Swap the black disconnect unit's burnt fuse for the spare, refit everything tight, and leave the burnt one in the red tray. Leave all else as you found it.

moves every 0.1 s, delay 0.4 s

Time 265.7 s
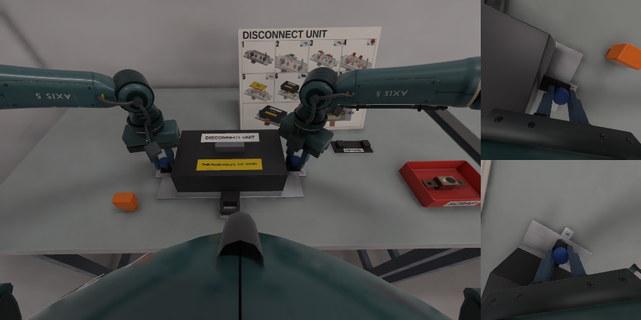C550 R536607335500600500561500421026e599531300 L451607334500600499400500494026e392528295 E500550

R500500500500559499500e498496500 L500500501499560500500e499500500
R500500500500558499500 L500500501499559499500
R500500500500559499500 L500500501499559499500
R500500500500559499500 L500500501499559500500e500500500
R500500500500559499500 L500500500499559500500
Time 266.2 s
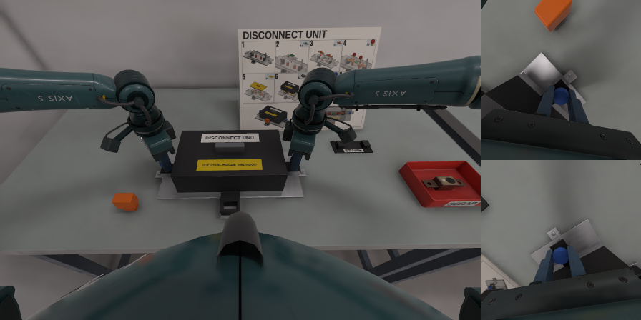C550 R536607335500600500447500416026e599530300 L451607334499600500460500592026e391530295 E500550

R500500500500558499500e497494501 L500500500498559500500
R500500500500559498500 L500500500498559500500
R500500500500560498500 L500500500498559500500
R500500500500556498500 L500500500499556500500e503499502
R500500500500541498500 L500500500499542501500
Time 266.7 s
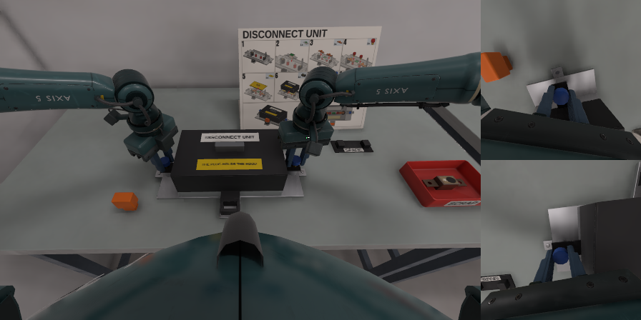C550 R536607335499600499400500510026e598528300 L451607334500600500565500576026e391530294 E500550

R500500500500525499500 L500500500499525501500
R500500500499512499500 L500500500499512501500
hold
hold
R500500500500500499510 L500500500500499501510
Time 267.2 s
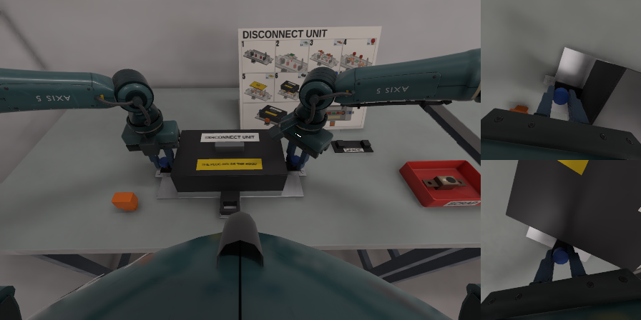C550 R536607335500600500440500580026e598527300 L451607334500600500600500504026e391530294 E500550

hold
hold
R501500500499500500500
R500500500499496500500 L500500500500496500500
R500500500500475500500 L500500500500476500500
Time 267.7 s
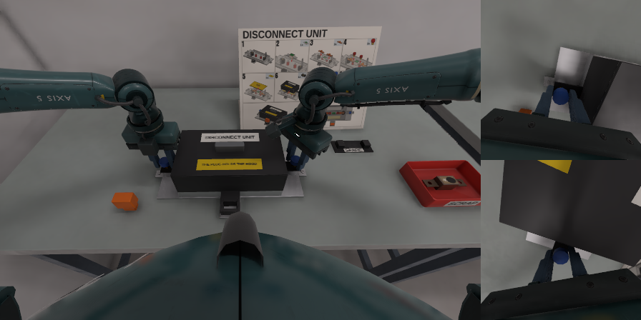C550 R536607335501600500445500584036e598527300 L451607334500600499600500498036e391530294 E500550

R500500500500453501500e500500500 L499500500500454500500
R500500500499443501500 L499500500500443500500
R500500500500442500500 L500500500501442500500
R500500500500442500500 L500500500501442501500e502496501
R500500499499442500500 L500500500500442501500
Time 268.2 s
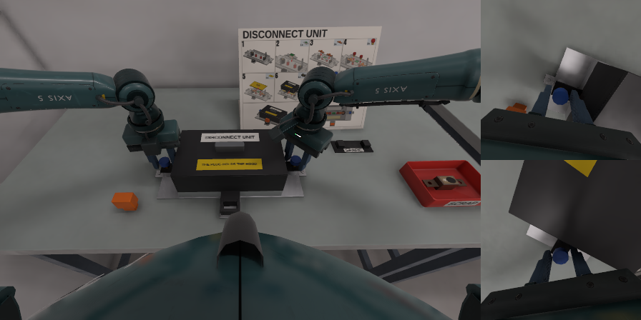C550 R536607335500600500419501558036e598527300 L451607334500600499594501534036e391530294 E500550

R500500500499441501500e500500500 L500500500501441500500
R500500500500441501500 L500500500501441500500
R500500500500442501500 L500500500501442500500
R500500500499442500500 L501500500500442500500e502497501
R500500501500441500500 L500500500500441500500
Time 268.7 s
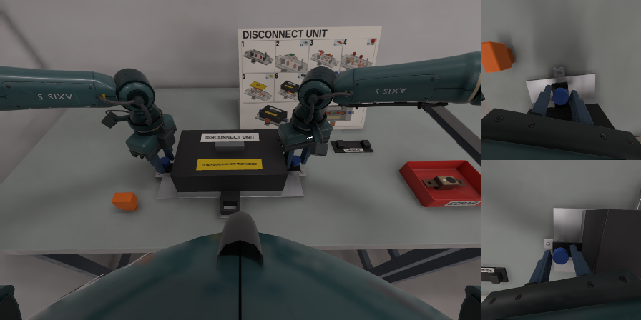C550 R536607335501600499407500463036e598529300 L451607334499600499522501597036e391529295 E500550

R500500500500442501500 L500500500501442500500
R500500499499442501500e500500500 L500500500501442501500
R500500500499441500500 L500500500500441501500
R500500501500441500500 L500500500500441500500e502497501
R500501500500441501500 L500500500501441500500
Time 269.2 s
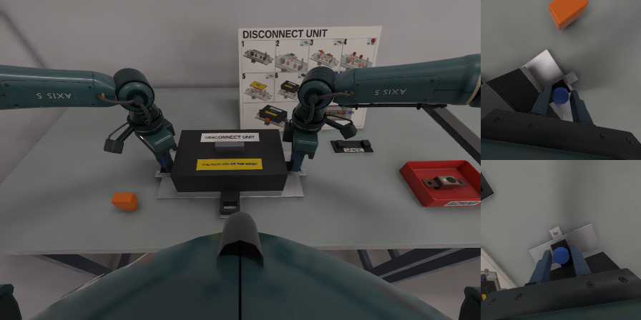C550 R536607335500600500503500400036e599530300 L451607334500600499416500554036e391529294 E500550

R500500499499442501500 L500499500501442501500
R500500500499442500500e500499500 L500500500500442500500
R500500501500442500500 L500500500500441500500
R500500500500442501500 L500500500501441501500e502496501
R500500499499441501500 L500500500501441501500
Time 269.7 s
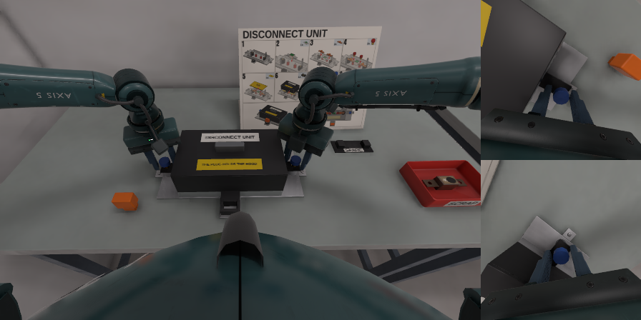C550 R536607335500600500586500449036e599531300 L451607334499600499409499459036e392528295 E500550

R500500500500444500500 L500500500500445500500
R500500501500458500500 L500500500500459500500e502497501
R500500500500475500481 L500500500500475500481
R501500500500489500500 L500500500500489500500
hold
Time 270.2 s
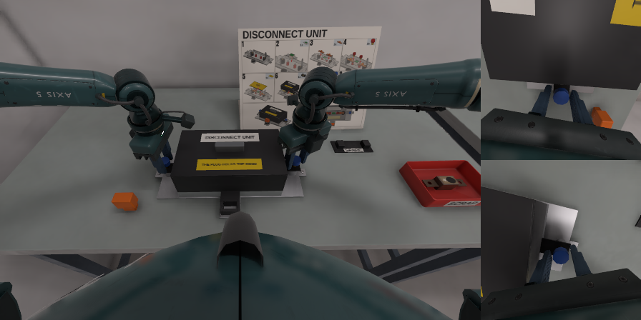C550 R536607335500600499585500553036e599532300 L451607334499600499496499400036e392527295 E500550

R500500500
R500500500500504500500 L500500501500504500500
R500500500500525500500e499495500 L500500501500524500500
R500500500500547499500 L500500501500547500500
R500500500500557499500 L500500501500557500500
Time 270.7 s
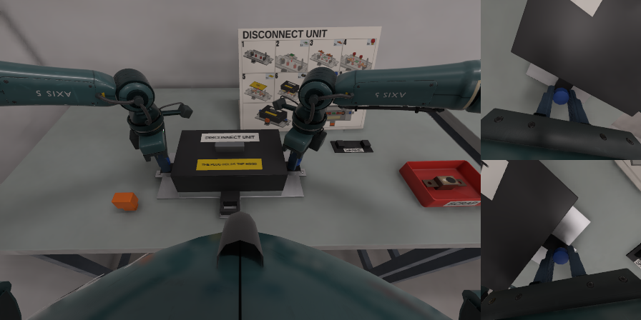C550 R536607335500600500562500578026e599532300 L451607334500600499529499404026e392526295 E500550

R500500500500558499500 L500500501500559499500e500500500
R500500500501558499500 L500500501499559499500
R500500500501558499500 L500500501499559500500
R500500500500558499500 L500500501499560500500
R500500500500558499500e498497501 L500500501499559500500
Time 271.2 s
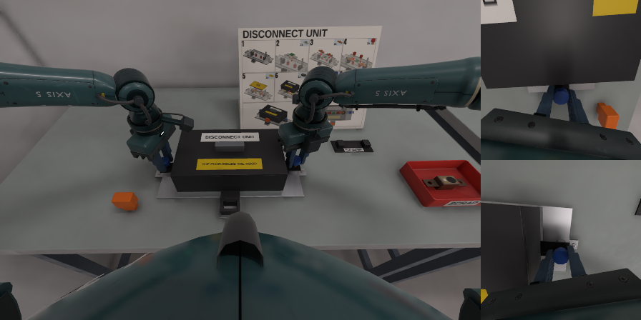C550 R536607335500600499600500508026e599531300 L451607334500600499451499413026e392527295 E500550

R500500500500559499500 L500500501499559500500
R500500500500559499500 L500500501500559500500e500499500
R500500500500559499500 L500500501500560500500
R500500500499558499500e497494501 L500500501500559500500
R500500500499559499500 L500500501499560499500
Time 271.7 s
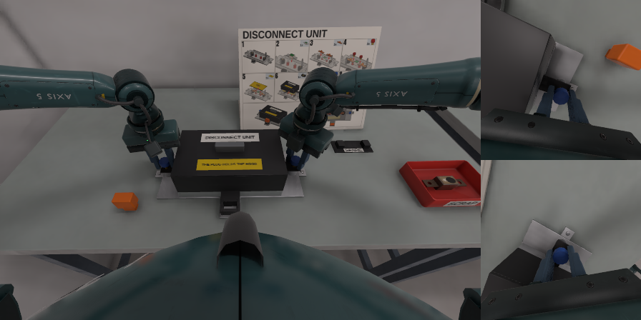C550 R536607335500600500552500415026e599531300 L451607334500600499400500504026e392529295 E500550

R500500500500558499500 L500500501499559499500e500500500
R500500500500559499500 L500500501499559499500
R500500500500559499500 L500500501499559499500
R500500500500559499500 L500500501499559500500
R500500500500558499500 L500500500499559500500e500500500
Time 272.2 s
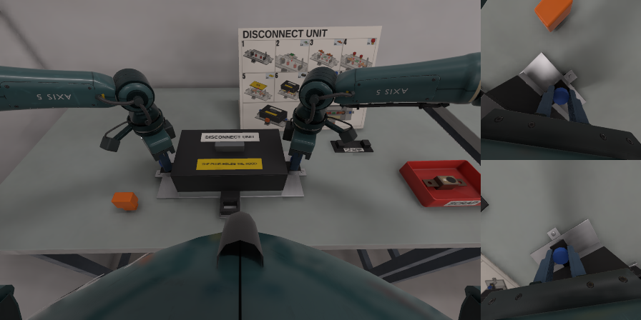C550 R536607335500600500447500415026e598529300 L451607334499600500460500592026e391529295 E500550

R500500500500558499500 L500500500498559500500
R500500500500559499500e497495501 L500500500498559500500
R500500500500559498500 L500500500498559500500
R500500500500555498500 L500500500499556500500
R500500500500541499500 L500500500499541501500e501499501
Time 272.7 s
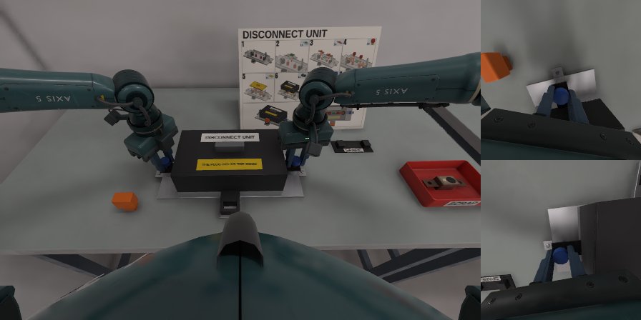C550 R536607335500600500400500499026e598529300 L451607334500600500556500583026e391530294 E500550

R500500500500525499500 L500500500499524501500
R500500500499512499500 L500500500499511501500
hold
L500500500500501501500
hold
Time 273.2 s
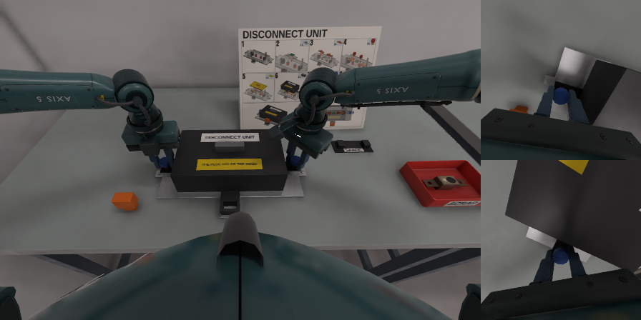C550 R536607335500600500440500580026e598527300 L451607334500600500600500504026e391531294 E500550

R500500500499500499510 L500500500500500501510
hold
hold
hold
R500500500500495500500 L500500500500496500500
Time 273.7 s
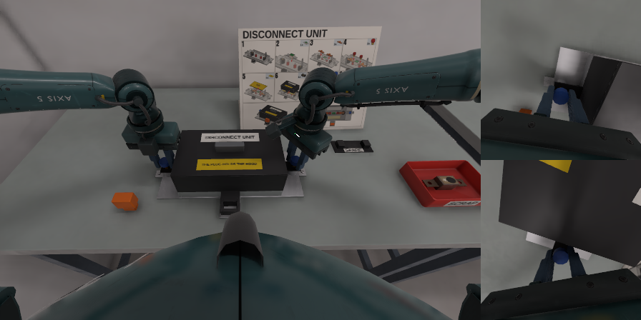C550 R536607335500600500445500584026e598527300 L451607334500600499600500498026e391531294 E500550

R500500500500475501500 L500500500500475500500
R500500500500454501500 L500500500500453500500e500498500
R500500500500444500500 L500500500501444500500
R500500499499441500500 L500500500501441501500
R501500499499441500500e500500500 L499501500500441500500e501498500
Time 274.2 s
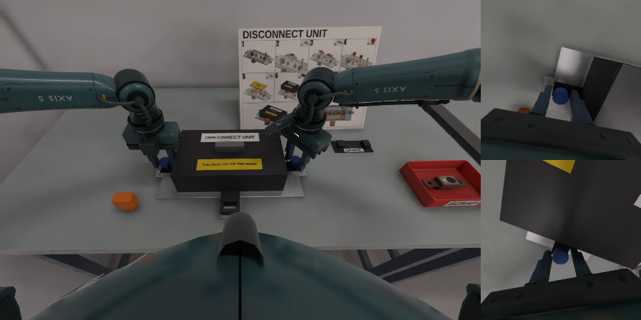C550 R536607335501600499439501579036e597527301 L451607334499600499600501505036e391531295 E500550

R501500501500441501500 L500500500501441500500
R499500500500441501500 L500499500501441501500
R500500500500442500500 L500500500501442500500
R500500500500442500500e500500500 L500501501501442500500e500499500
R500500500499441501500 L500500500500441500500
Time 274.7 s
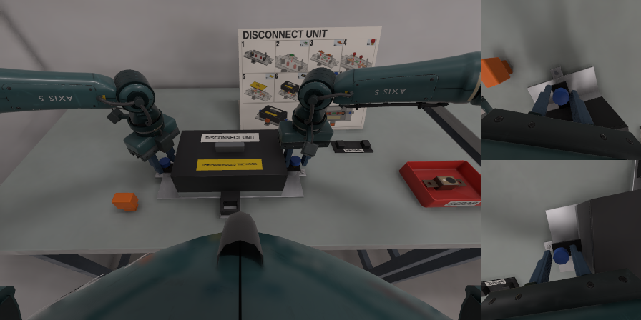C550 R536607335501600499401501485036e598528300 L451608334500600499543501590036e391530295 E500550

R500500500499441501500 L500499500500442500500e502496501
R500500500500441500500 L500500500501441500500
R500500500500441500500 L500500500501441501500
R500500500499441500500e500500500 L500500500500441501500
R500500500499441501500 L500500500500441500500
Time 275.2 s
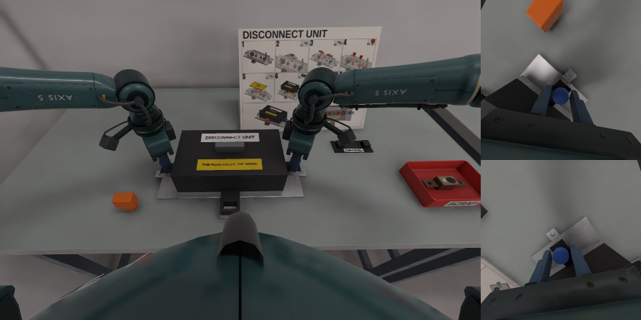C550 R536607335500600499469499405036e599530300 L451607334500600499439501579036e391530295 E500550

R500500500499441501500 L500500500501441500500e501496500
R500500500500441500500 L500500500501441500500
R500500500500441500500 L500500500500441501500
R500500500499442500500e500499500 L500500500500442500500
R500500500499441501500 L500500500501441500500
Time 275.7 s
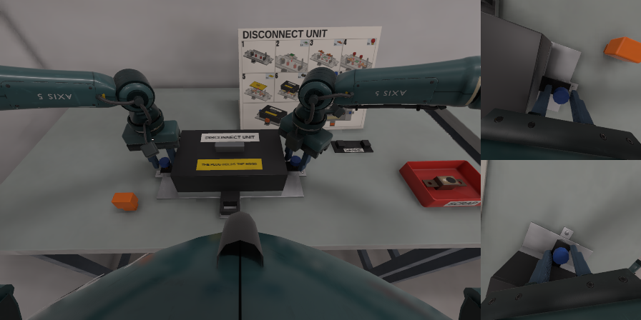C550 R536607335500600499572499431036e599531300 L451607334500600499402500480036e392529295 E500550

R500500500500442501500 L500500500501442501500e502495501
R500500500500444500500 L500500500500444501500
R500500500500459500500 L500500500500459500500
R500500500500475500480 L500500500500475500480
R500500500500488500500 L500500500500488500500
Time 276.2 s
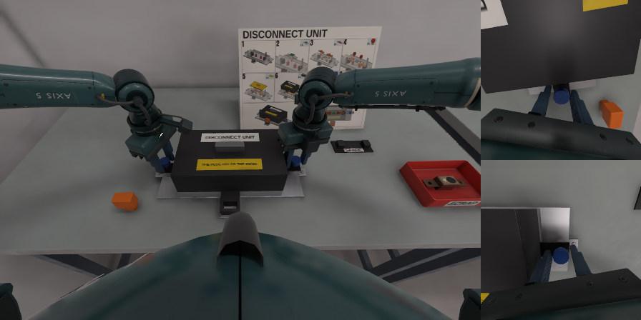C550 R536607335500600499594500534036e599531300 L451607334500600500475499403036e392528295 E500550

hold
hold
R500500500499504500500 L500500501500504500500
R500501500500524500500 L500500501500524500500
R500501500500545500500e499496500 L500500501500545499500e500500500
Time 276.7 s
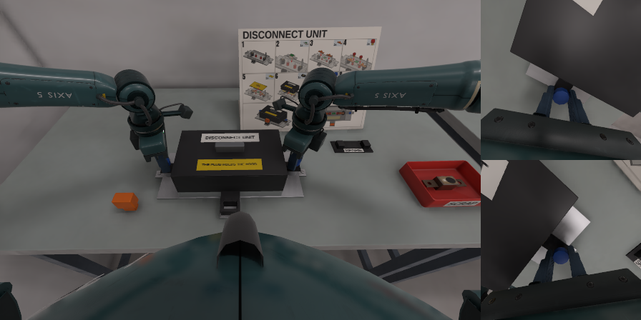C550 R536607335501600500562500578026e599532300 L451608334499600499529499404026e392527295 E500550

R500501500500554500500 L500500501500554499500
R500501500500556499500 L500500501499556500500
R500501500500557499500 L500500501499557500500
R500501500500556499500 L500500500499557500500e500500500
R500501500500556499500 L500500500499557500500
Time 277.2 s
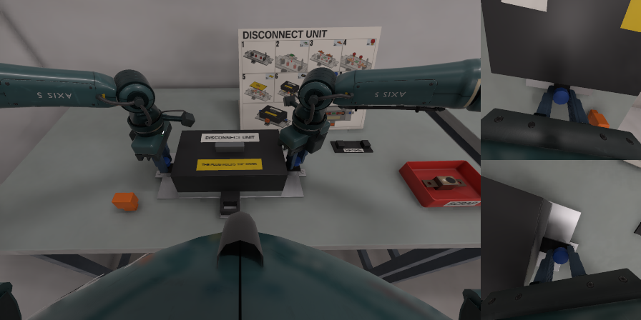C550 R536607335500600499594500533026e599531300 L451608334499600499475499403026e392527295 E500550

R500501500500556499500e498497501 L500500500499557500500
R500501500500556498500 L500500500499557500500
R500501500500556498500 L500500500499556500500
R500501500500556499500e497495501 L500500500499555500500
R500501500500556499500 L500500500499556500500e502498501
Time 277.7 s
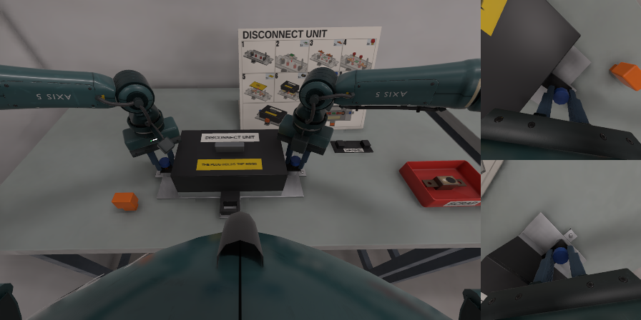C550 R536607335499600499581500442026e599532300 L451608334500600500406500466026e392528295 E500550

R500501500500556499500 L500500500499556500500
R500501500500555499500 L500500500499555500500
R500501500500556499500 L500500500499556500500
R500501500500556499500 L500500500499556500500
R500501500500556499500 L500500500499556500500e501500501
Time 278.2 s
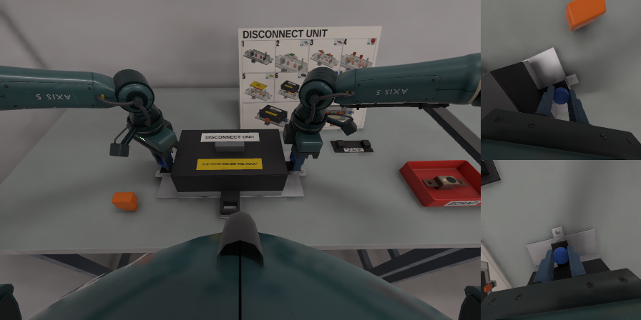C550 R536607335500600500478500402026e599529300 L451607334500600500432500573026e391528295 E500550

R500501500500557499500 L500500500498557500500
R500501500500555499500 L500500500498556500500
R500501500500555499500e499496500 L500500500498555500500
R500501500500556498500 L500500500498555500500
R500501500500556498500 L500500501499556501500e501499501
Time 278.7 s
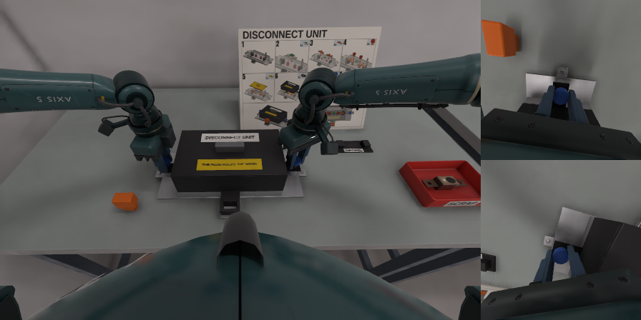C550 R536608335500600499407500462026e599529300 L451608334500600500521500598026e391530294 E500550

R500501500500555498500 L500500501499556501500
R500501500500556499500 L500500501499557501500
R500501500500557499500 L500500501499556501500e501499501
R500501500500554499500 L500500501499554501500
R500501500499539499500e497495501 L500500501500540501500
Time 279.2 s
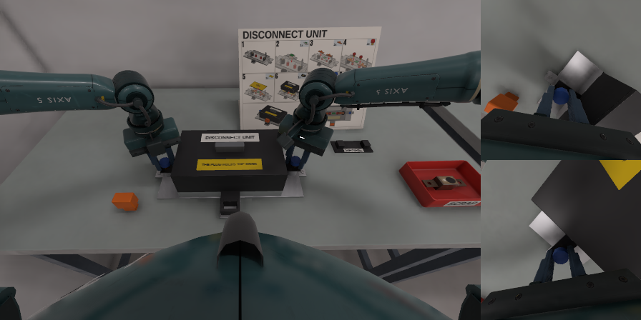C550 R536608335500600500421500562026e598528300 L451608334500600500595500530026e391531294 E500550

R500501500499524499500 L500500501500524500500
R500501500499511499500 L500500501500511500500
hold
hold
R500501500499500500510 L500500501500499500510
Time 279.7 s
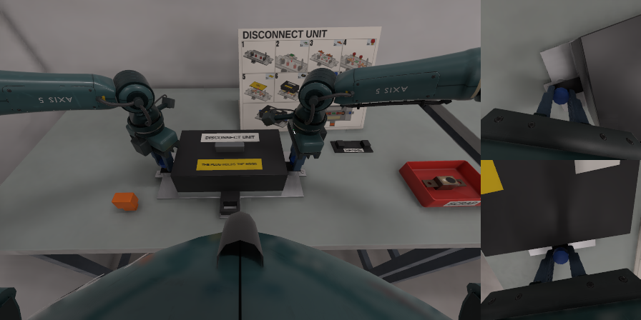C550 R536607335500600500502500600026e597526301 L451608334500600499581500442026e391531294 E500550

hold
hold
R500499500
R500499500500496500500 L500500499500496500500
R500500500500476500500 L500500499500477500500
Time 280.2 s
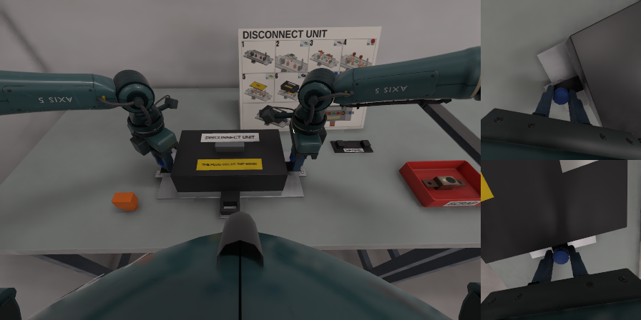C550 R536608335500600500505500600034e597526301 L451608334500600499580500440033e391531294 E500550

R500500500500455500500 L500500500500456501500e500497500
R500500500500447501500 L500500500500446501500
R500500500500445501500 L500500500501444500500
R500500500500444500500 L500501500501445500500e499498499
R500500500500443500500 L500501500500443500500
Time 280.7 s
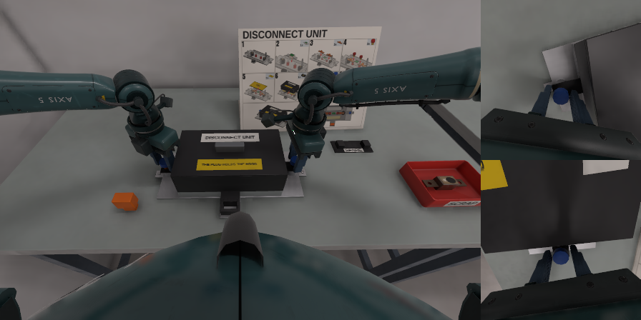C550 R536608335501600499480501598036e597527301 L451608334500600499592500461036e391531294 E500550

R500500500499444500500e500500500 L500500500500443500500
R501500500499444500500 L500500500501444501500
R500500500500444501500 L500500500501445501500e500497500
R500500500500444501500 L500500500501444500500
R500500500500445501500 L500499500501444500500
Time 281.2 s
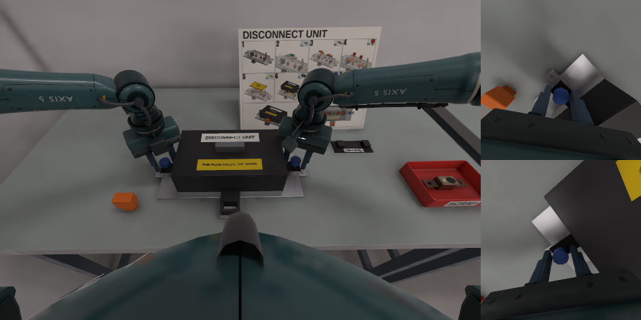C550 R536608335501600500405501530036e598529300 L451608334500600499579501562036e391530295 E500550

R500500500499443500500 L500500500500443500500e502497501
R500500500499443500500e498500501 L500500500500444500500
R500500500500444501500 L500500501501444500500
R500500500500445501500 L500500500501444500500
R500500500500445500500 L500500500500445501500
